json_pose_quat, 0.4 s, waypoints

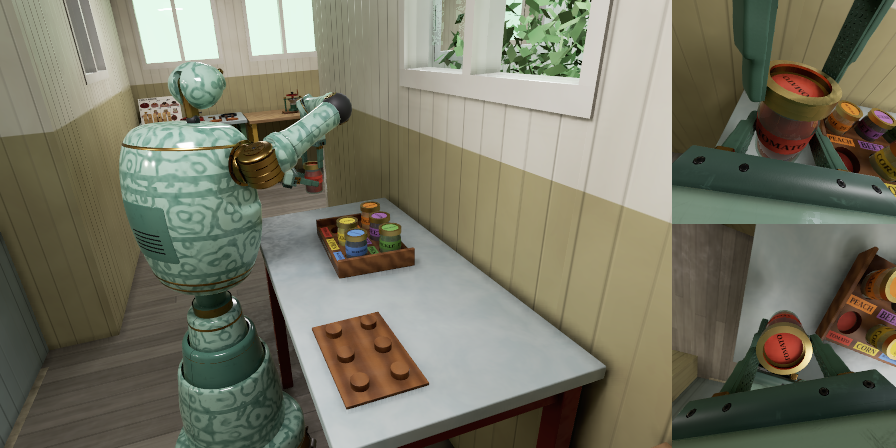R 519 -58 239, 0 1 -100, -14 -99 -1, 71. L 517 -57 170, 69 -64 -34, -68 -74 0, 67. Base. Camera -734 -1021 662, 75 53 -40, 55 -83 -6
{"right": {"position": [0.519, -0.058, 0.239], "rotation": [0.004, -0.998, 0.070, 0.001], "gripper": 0.071}, "left": {"position": [0.517, -0.057, 0.170], "rotation": [0.209, 0.764, -0.296, 0.534], "gripper": 0.067}, "base": [0.000, 0.000, 0.000]}

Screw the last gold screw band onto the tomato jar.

{"right": {"position": [0.519, -0.059, 0.236], "rotation": [-0.002, -0.960, 0.279, 0.003], "gripper": 0.060}, "left": {"position": [0.517, -0.057, 0.171], "rotation": [0.209, 0.763, -0.296, 0.535], "gripper": 0.055}}
